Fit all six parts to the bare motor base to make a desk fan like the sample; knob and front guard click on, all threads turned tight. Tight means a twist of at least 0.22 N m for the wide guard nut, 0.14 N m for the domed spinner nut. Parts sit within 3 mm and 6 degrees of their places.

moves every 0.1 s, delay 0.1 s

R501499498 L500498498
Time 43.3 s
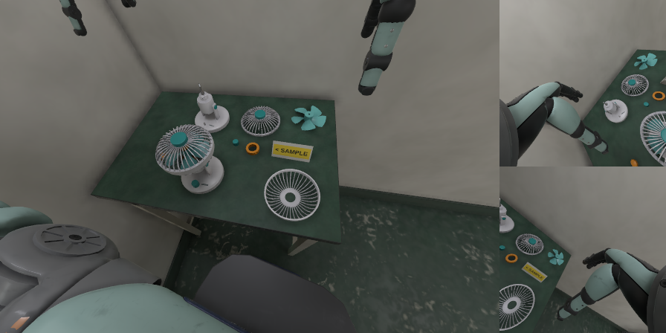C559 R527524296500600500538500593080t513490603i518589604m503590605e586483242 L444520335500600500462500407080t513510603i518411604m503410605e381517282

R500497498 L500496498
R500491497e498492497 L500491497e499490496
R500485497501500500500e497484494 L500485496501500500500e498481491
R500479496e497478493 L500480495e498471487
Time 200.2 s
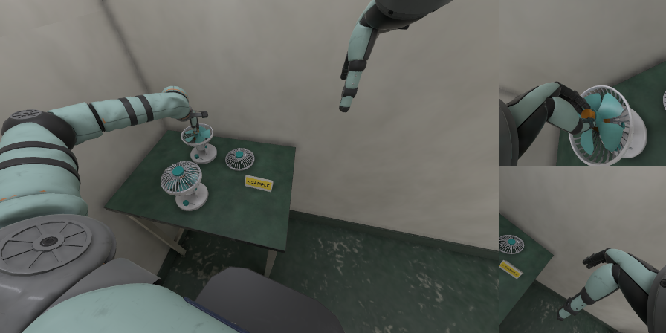C550 R535531314500600500539500592080t513490603i518589604m503590605e587486249 L442611396500600499507499400016t513475605i518447606m503447605e399550317

L500502498500548499500
L500502499500548500500
L500502499500547500500
L500502499500543499500
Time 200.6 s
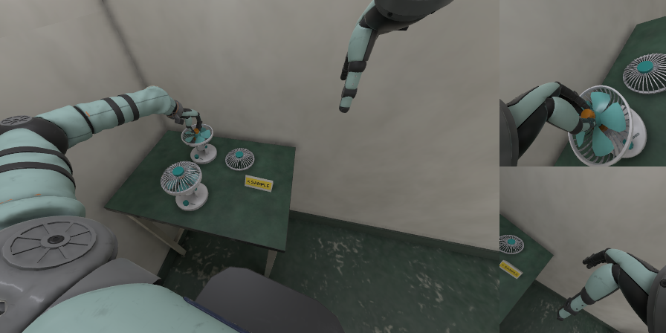C550 R535532315500600500539500592080t513490603i518589604m503590605e587486249 L442611396499600499439499421015t514476605i517447606m503448605e395551314

L500502499500537498500
L501501499500530499500
L501502499500526500500t499479492
L501502499500522500500
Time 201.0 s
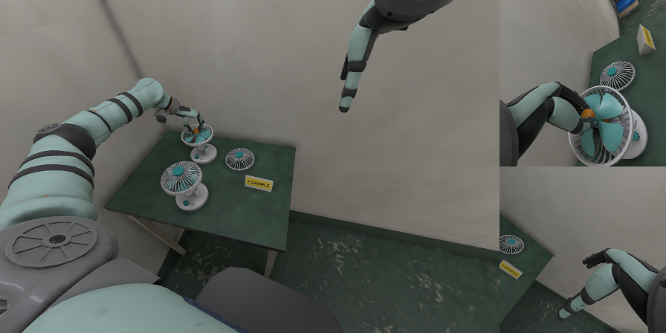C550 R535532315500600500539500592080t513490603i518589604m503590605e587486249 L442611396500600500407500462015t516476605i517447606m503449605e402559318

L501501498500518500500t496479492m501503498
L501501498500514501500
L501501499500511501500
L501501498500509500500t494480493i500516494m501504499
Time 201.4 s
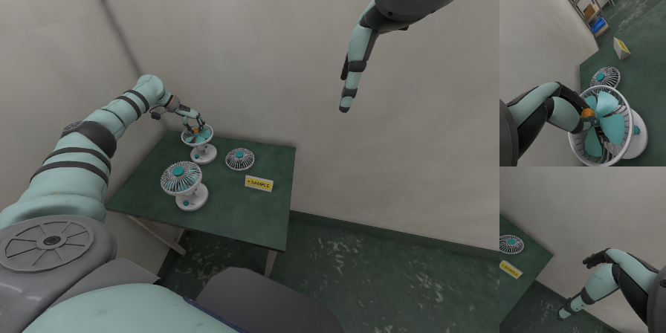C550 R535532314500600500539500592080t513490603i518589604m503590605e587486249 L441611396500600500401500486015t517475604i517447606m503448604e410561323

L501501498500507500500
hold
Lt493481493i500514495
hold
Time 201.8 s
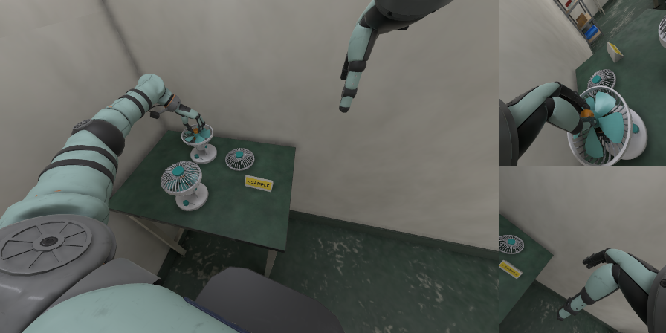C550 R535531314500600500539500592080t513490603i518589604m503590605e587486249 L441611396500600500400500494014t516475604i518449605m503447605e414561325

hold
Li498511496m500507498
L503500499
L503500499500496500500
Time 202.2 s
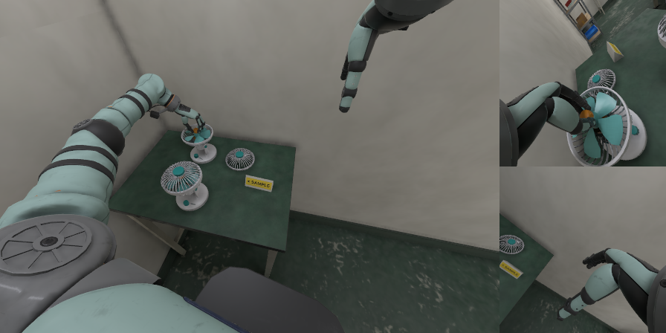C550 R535531314500600500539500592080t513490603i518589604m503590605e588486249 L441611396500600500400500494014t514475604i519450605m503447605e414561325

L502500499500490500500
L502500499500488500500
L502500499500489500500
L502500499500493500500
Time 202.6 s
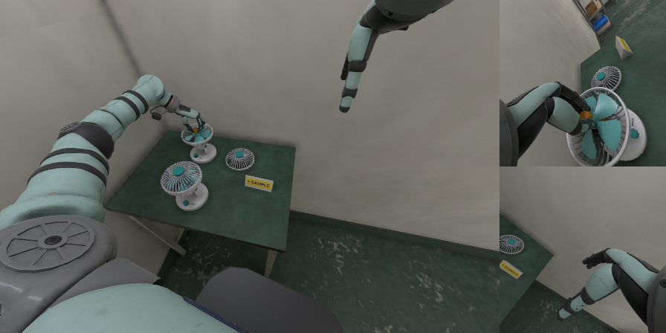C550 R535531314500600500539500592080t513490603i518589604m503590605e588486249 L442611396500600500402500480014t510476604i518451605m503447605e409561323

L501499500500496500500t500480493i500508497m501508497
hold
hold
hold
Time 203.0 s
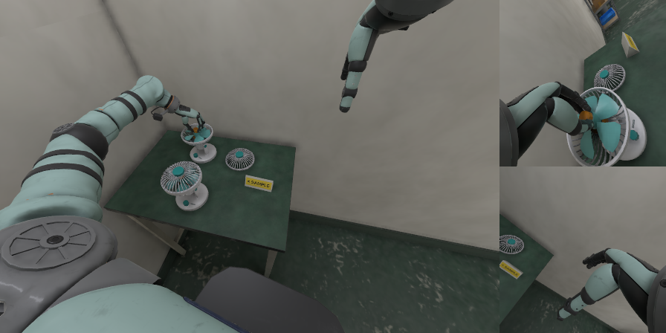C550 R535532314500600500539500592080t513490603i518589604m503590605e587486249 L441611396500600500403500474014t509476604i519452605m503446605e406561321

L501499500499498500500t501487496i499505498m501506498
L501498501499495500500t500497500i500501500m500501500
L501498502500491500500t500501500i500499500m500499500
L500497503501485500500t500501500i500498500m500499500
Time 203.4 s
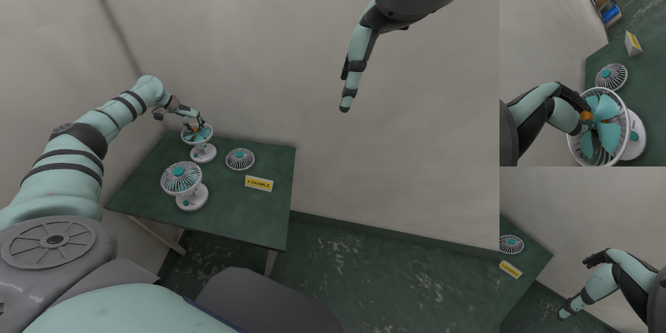C550 R535531314500600500539500592080t513490603i518589604m503590605e587486249 L441611396500600499405500469016t509477604i519451605m503445606e406560321

L499497503500475500500t500501500i500498500m500498500e484489490
L499497501500466500500t500501500i500497500m500497500
L499497499501462500500t501504500i499492500m500495500
L500497498501464500500t503504500i499491500
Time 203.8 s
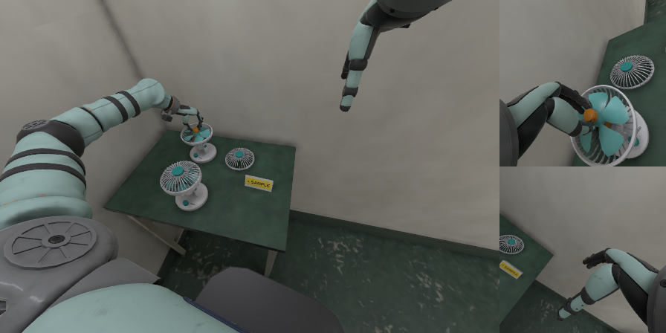C550 R535531314500600500539500592080t513490603i518589604m503590605e587486248 L441610397499600499427499432022t509480605i519447605m503443606e399555316

L502497498501479499500t503503500i498492500
L502498498500493499500t502500500i499497500
hold
Lt501499500i500501500
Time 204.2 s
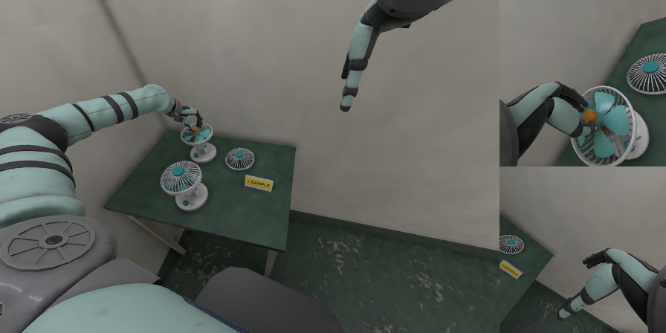C550 R535531314500600500539500592080t513490603i518589604m503590605e587486248 L441610397500600500447500415031t512483605i518439605m503439606e396550314

Lt501496500i500503500m500504500
Lt501494500i500505500m500506500
Li500505500
Lt500500499i500505500m500506500
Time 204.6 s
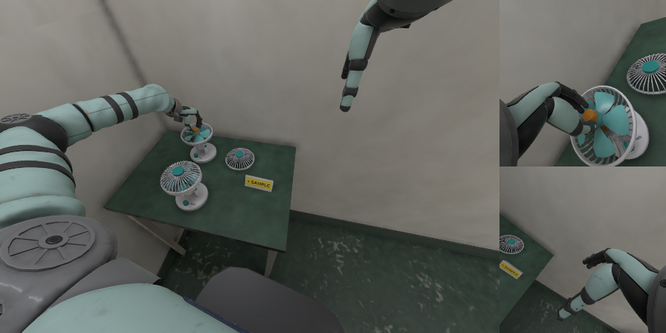C550 R535531314500600500539500592080t513490603i518589604m503590605e587486248 L441610397500600499447500415024t513480605i518442605m503443606e396550314

Lt500501500i500505500m500506500
Li500505500m500506500
Li500505500m500506499
Li500501500
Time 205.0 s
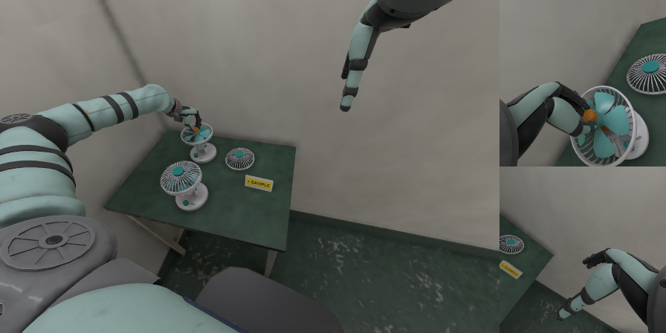C550 R535531314500600500539500592080t513490603i518589604m503590605e587486248 L441610397500600499447500415020t512481605i518447606m503450606e396550314

Lt501490498i500505498
L500498498t502482495i500509496m500504497
Lt502477493i499513495m501506497
Lm501507496
L501499499i499514495m501507497
L501500499500502500500
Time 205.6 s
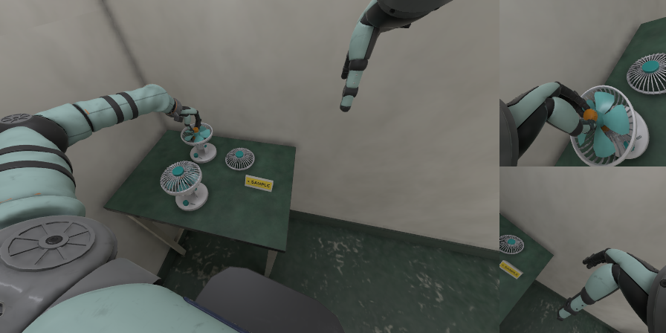C550 R535531314500600500539500592080t513490603i518589604m503590605e587486248 L441610397500600499447500415016t513478604i517448605m504451605e396550314

L501500498500505500500
L501500498500512500500
L501501499500519500500
L501502498500520500500
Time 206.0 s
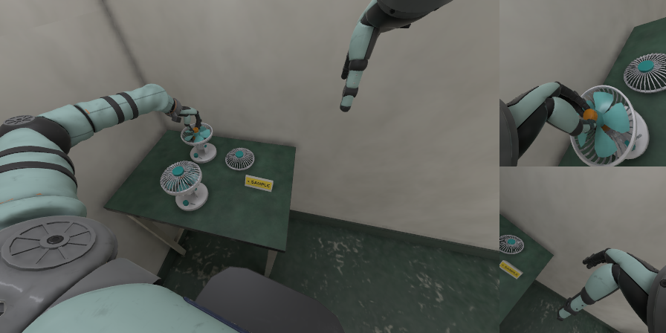C550 R535531314500600500539500592080t513490603i518589604m503590605e587486248 L441610397500600499439500420016t513478604i518448605m504451605e396552314

L501502498501517500500
L500502499500513501500
L500502499500510501500t497479493
L501501498500508500500
